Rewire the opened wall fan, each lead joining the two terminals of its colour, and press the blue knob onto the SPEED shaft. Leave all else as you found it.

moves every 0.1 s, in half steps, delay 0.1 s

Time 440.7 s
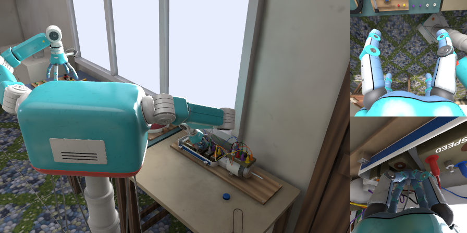C530 R544741585546586521541458581008t500492620i507500621m500513624r484500624e557659523 L361641592500600500600500495126t500573623i573500623m500427623r427500623e303619561

Rt500494501i509500501m500506499r496500499
Rt500493502i509500502m500506499r496500500
Rt500494503i508500502m500504500r499500501
Rt500496502
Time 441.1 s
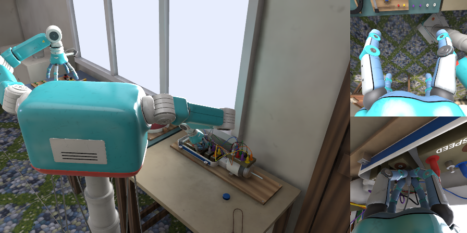C530 R544741585546586521541458581020t500485621i515500622m500518623r480500623e557659523 L361641592500600500600500495126t500573623i573500623m500427623r427500623e303619561

Rt500497501m500500501
R498494499r501500500
R494482495t500498501m500499500
R488466487
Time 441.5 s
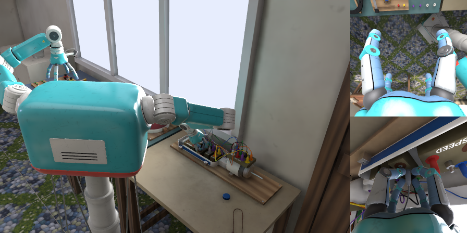C530 R543740584546586521541458581024t500482623i518500623m500519624r481500623e557659522 L361641592500600500600500495126t500573623i573500623m500427623r427500623e303619561

R483446462493498502500
R484436433486494504500
R497452405479488506500e534440461
R512476386472484508500t500497500i504500501m500503500r498500500
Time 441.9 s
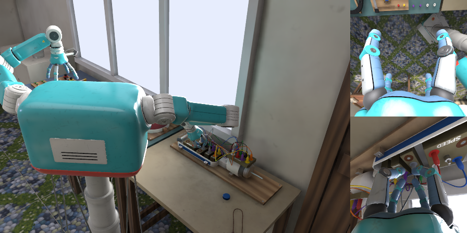C530 R540730575544588517539464585024t500481623i518500623m500519623r481500623e563649517 L361641592500600500600500495126t500573623i573500623m500427623r427500623e303619561

R521496378467482511500
R525504379464480514500i503500500
R527508380463478515500
R527508380462478517500
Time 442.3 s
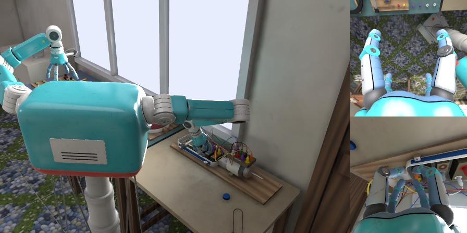C530 R545729549535594500528489596029t500478623i521500623m500521623r479500623e568637504 L361641592500600500600500495126t500573623i573500623m500427623r427500623e303619561

R528510379460476521500
R528510382462476525500
R527508380464476527500
R527508380465474528500
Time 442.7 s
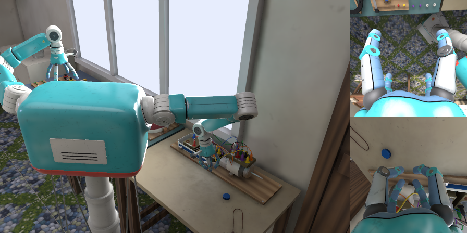C530 R550732523521595478510520598030t500478623i521500623m500522623r479500624e569626495 L361641592500600500600500495126t500573623i573500623m500427623r427500623e303619561

R530510380465474531500
R530510380467474532500
R530510380468476533500
R527510380470478535500
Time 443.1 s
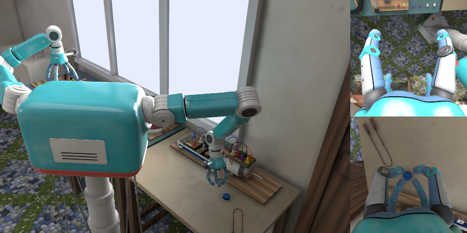C530 R556734496505590458485543589030t500478623i521500623m500522623r479500624e569621489 L361641592500600500600500495126t500573623i573500623m500427623r427500623e303619561

R528510382474478536500
R527512380477480536500
R527516380480482533500
R527522383481484531500
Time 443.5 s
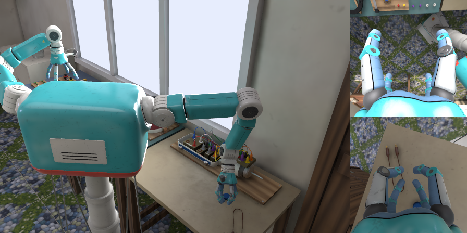C530 R561736470490580441461551576030t500478623i521500623m500522623r479500624e569624486 L361641592500600500600500495126t500573623i573500623m500427623r427500623e303619561

R523538401485486527500
R518554421489490522500e500570497
R510550455494494513500
R503538484
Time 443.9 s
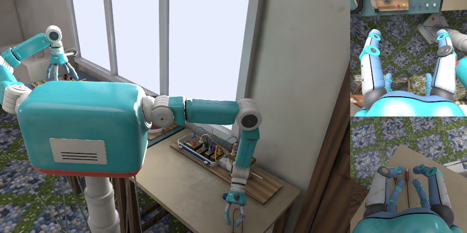C530 R565745451482571432445550567030t500478623i521500623m500522623r479500624e569636485 L361641592500600500600500495126t500573623i573500623m500427623r427500623e303618561

R500520497
R500504500
hold
hold
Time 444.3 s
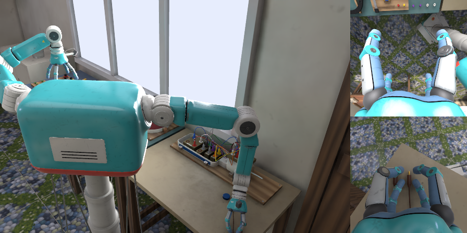C530 R566749450482571432444550567030t500478623i521500623m500522623r479500624e569639485 L361641592500600500600500495126t500573623i573500623m500427623r427500623e303618561

hold
R500506503 Le502510501
R500518503500498500500
R499526504
R502530504500496500500
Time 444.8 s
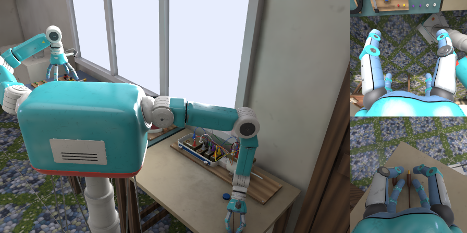C530 R566752450482571432444550566030t500478623i521500623m500522623r479500624e569643485 L361641592500600500600500495126t500573623i573500623m500427623r427500623e304619561

R500528503
R499520502
Rt500506500i495500500m500499502r501500502
R498516499m500505502r496500502
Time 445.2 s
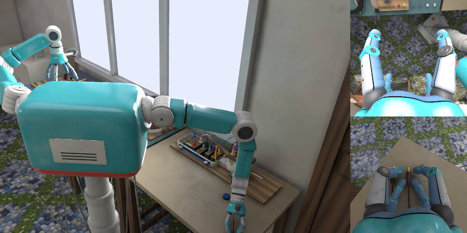C530 R566755451484570431443551565024t500478623i521500623m500516621r484500621e568646486 L360641592501600500600499495126t500573623i573500623m500427623r427500623e304619561

Rt500506499
Rt500506499i495500500r494500502
Rt500505500i495500500
Rt500504500i495500500m500506503
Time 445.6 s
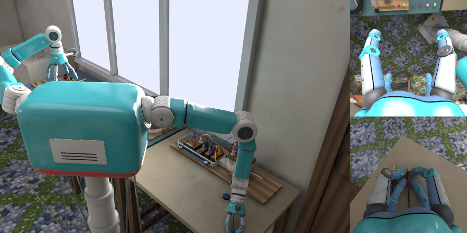C530 R566755451484571431443550565015t500486623i516500623m500515620r485500620e568646485 L361641592501600500600499495126t500573623i573500623m500427623r427500623e304620561

Rt500504500i495500500
Rt500505500i495500500
Ri495500500
Rt500505500i494500500
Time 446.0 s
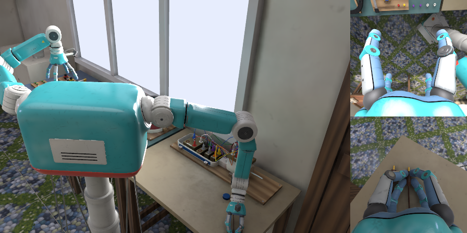C530 R566755451484571431443550565010t500491623i510500623m500515620r485500620e568646485 L361641592501600500600499495126t500573623i573500623m500427623r427500623e304619561

Rt500505500i494500500
Rt500501500i495500499
Rt500513491i480500486m500488494r513500494
Rt500524479i466500467m500472480r528500480
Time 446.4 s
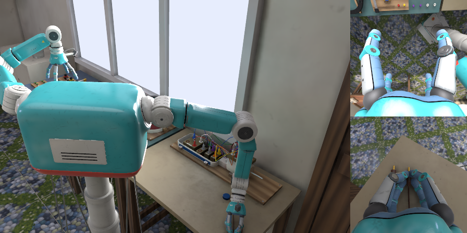C530 R566755451484571431443550565008t500493624i508500625m500515620r485500620e568646485 L361641592501600500600499495126t500573623i573500623m500427623r427500623e304619561

Rt500531470i459500451m500463467r537500466
Rt500529472i460500452
Rt500528474i460500453m500465468r535500467
Rt500527475i461500454
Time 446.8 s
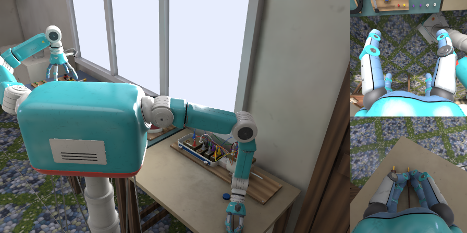C530 R566755451483570430443551565003t500497620i506500623m500513620r487500620e568646486 L361641592501600500600499495126t500573623i573500623m500427623r427500623e304619561

hold
hold
R499496502
R495478506
R478450526508502494500i461500455r535500467
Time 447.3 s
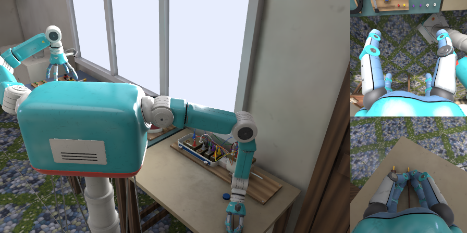C530 R566754451483570431443550565002t500498620i506500622m500514620r487500620e569644486 L361641592500600500600500495126t500573623i573500623m500427623r427500623e304620561

R460430550512504486500t500522481i465500464m500469475r531500475
R441438571517504483500t500518486i469500472m500474481r526500481
R432458584520504480500
R427470590524506478500
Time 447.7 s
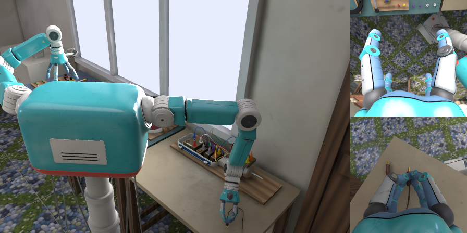C530 R556743463489578439449549571002t500498620i506500622m500514620r487500620e570629487 L361641592500600500600500495126t500573623i573500623m500427623r427500623e304619561

R424476593527508475500
R424478593528510474500
R426480595531510474500
R430482596534512476500
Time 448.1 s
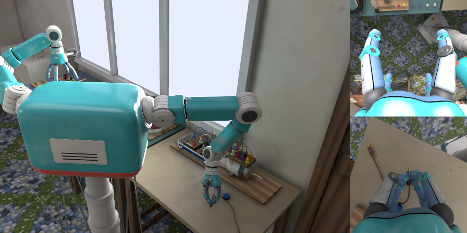C530 R541738484502590456461542582002t500498620i506500622m500514620r487500620e570628490 L361641592500600500600500495126t500573623i573500623m500427623r427500623e304619561

R435484597537512476500
R439486601537512476500
R445486606537512476500
R451488611538514477500
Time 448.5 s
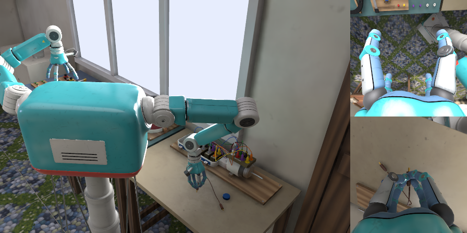C530 R527736506516597480474524594002t500498620i506500622m500514620r487500620e569640495 L361641592500600500600500495126t500573623i573500623m500427623r427500623e304619561

R457488611540512479500e481576552
R460486611540512482500e474572557
R464484609538512483500e471568555
R477482609539510486500e471552549
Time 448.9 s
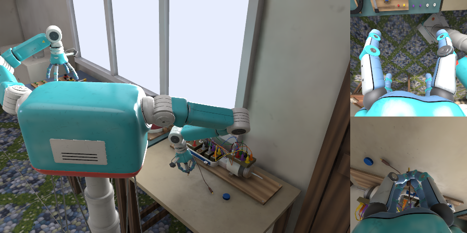C530 R518733531530595505485499599002t500498620i506500622m500514620r487500620e564655507 L361641592500600500600500495126t500573623i573500623m500427623r427500623e304620561

R491478611539510486500e475536544
R516478609537508487500e485510532
R537480604535508490500e497490519
R561484595533506492500
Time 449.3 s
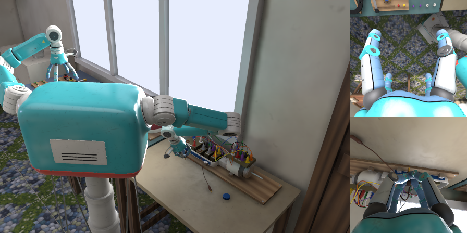C530 R519729556540587528490473596002t500498620i506500622m500514620r487500620e561658514 L361641592500600500600500495126t500573623i573500623m500427623r427500623e304620561

R573492587531506492500
R569518573524504494500t500519484i467500469m500472479r528500479
R557542557517502496500
R541540538510500498500t500522481i464500463m500468474r531500474
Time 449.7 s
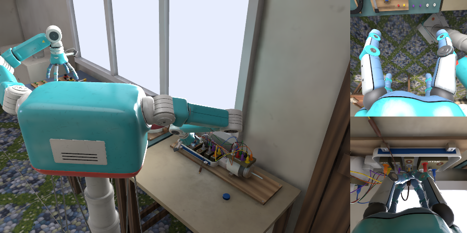C530 R533730573546578543492455589002t500498620i506500622m500514620r487500620e561657513 L361641592500600500600500495126t500573623i573500623m500427623r427500623e304620561

R524524524t500524478i462500458m500466470r534500469
R512510510i462500459r533500470
Rt500519485i467500470m500472479r528500479
Rt500518486i469500472m500473481r526500481
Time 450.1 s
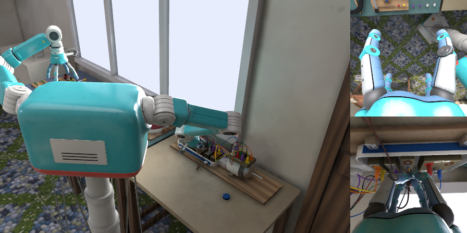C530 R538736578546576545492453588002t500498620i506500622m500514620r487500620e561659513 L361641592500600500600500495126t500573623i573500623m500427623r427500623e304620561

hold
hold
R501502496494494500500
R503508497490490499500
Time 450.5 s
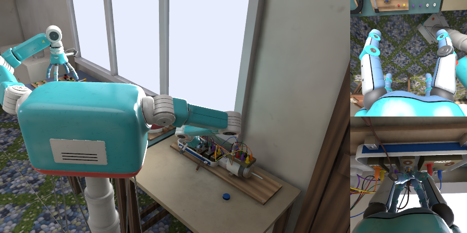C530 R538736578546576545492453588002t500498620i506500622m500514620r487500620e561658513 L361641592500600500600500495126t500573623i573500623m500427623r427500623e304620561

R504510498491492498500
R501510498
R498508499
R498508499
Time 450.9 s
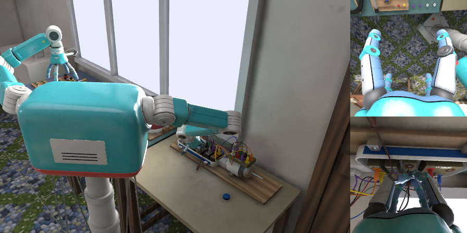C530 R539738578545578543487458590002t500498620i506500622m500514620r487500620e561659514 L361641592500600500600500495126t500573623i573500623m500427623r427500623e304620561

R498508499
R500508497
R500506497t500521482i465500466m501470476r530501476
Rt500523479i463500460m501467471r533501471
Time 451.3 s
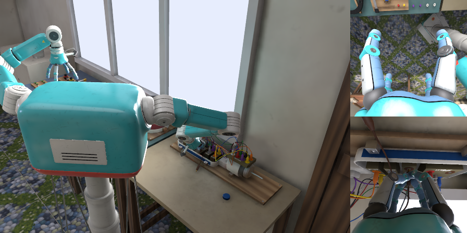C530 R539740578545578544487457590002t500498620i506500622m500514620r487500620e560660514 L361641592500600500600500495126t500573623i573500623m500427623r427500623e304620561

R500502497t500525476i461500455m501464467r535501467
hold
hold
R500500497497500503500
hold
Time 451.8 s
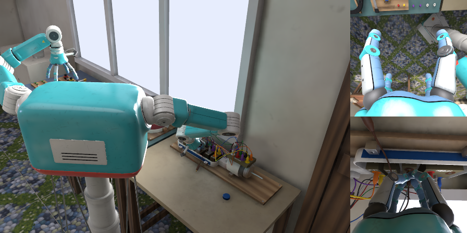C530 R539740578545578544487458590002t500498620i506500622m500514620r487500620e560660514 L361641592500600500600500495126t500573623i573500623m500427623r427500623e304620561

R500504500497498500500
R498510499r535501467
R500516497499500502500m501464467r535501467
R500520497m501464467r535501467
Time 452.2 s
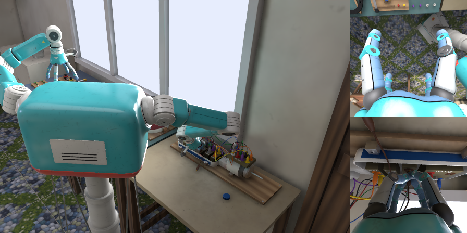C530 R539740578544579543486458590001t500498620i506500622m500514620r487500620e560660514 L361641592500600500600500495126t500573623i573500623m500427623r427500623e304620561

R500520497m501464467r535501467
R500520497
R501524498
R501526498e495508506
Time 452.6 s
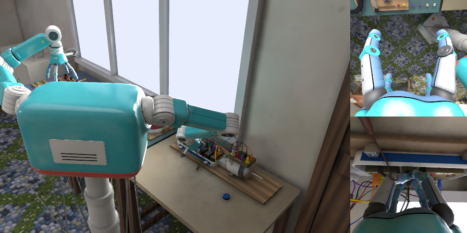C530 R539742578545578544487458590002t500498619i506500622m500514620r487500620e560661514 L361641591501600500600499495126t500573623i573500623m500427623r427500623e304620561

hold
hold
hold
R501514498
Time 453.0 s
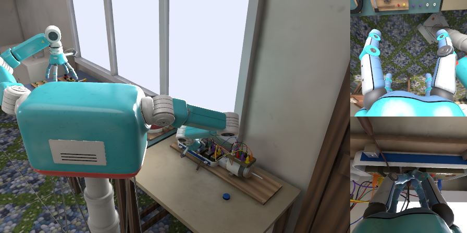C530 R539742578545578544487457589002t500499619i506500622m500514620r487500620e560661514 L361641591501600500600499495126t500573623i573500623m500427623r427500623e304620561

R501504498
R501498498
R501494498
hold
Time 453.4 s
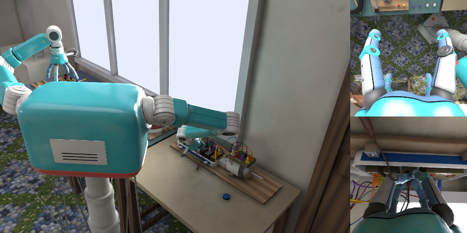C530 R539742578544579542487459590001t500499619i506500622m500514620r488500620e560660514 L361641592500600500600500495126t500573623i573500623m500427623r427500623e304620561

Rt500518485i469500472m500472480r527500479
Rt500507496i487500493m500489495r510500495
R500498500t500499500i501500500m500501500r499500500
Rt500498500i502500500m500502500r498500500
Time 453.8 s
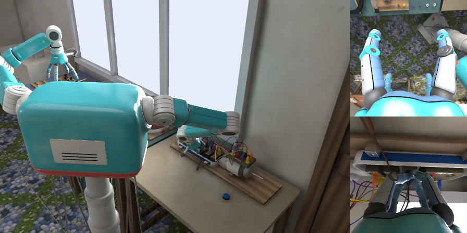C530 R538741578544579542487459590003t500498620i508500623m500515621r486500621e560660514 L361641592500600500600500495126t500573623i573500623m500427623r427500623e304620562

R501500498t500497500i502500499m500503500r497500500
Rt500496500i502500499m500503500r497500500
Rt500489501i508500499m500508501r492500501
Rt500489502i508500500m500510502r490500502
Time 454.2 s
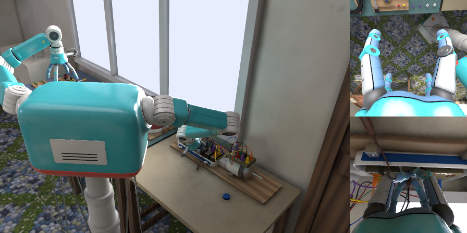C530 R539742578544579542487459590013t500492620i512500623m500519621r482500621e560660514 L361641592500600500600500495126t500573623i573500623m500427623r427500623e304620561

Rt500490502m500509502r493500502
Ri506500501m500502502r499500502
Rt500496502r501500501
Ri503500501m500496500r504500500
Rm500495500r505500500
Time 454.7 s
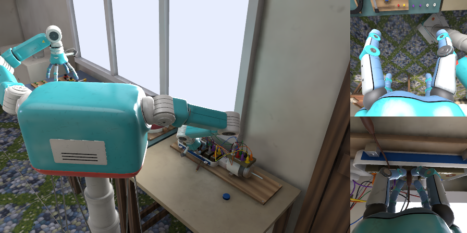C530 R539741578544579543487459590027t500484622i517500622m500524623r478500623e560660514 L361641592500600500600500495126t500573623i573500623m500427623r427500623e304620561

Rm500495500r504500500
Rt500502499i494500498m500493497r507500497
Rt500507496i487500494m500486493r513500493
R497498497t500506497i489500495m500490495r510500495
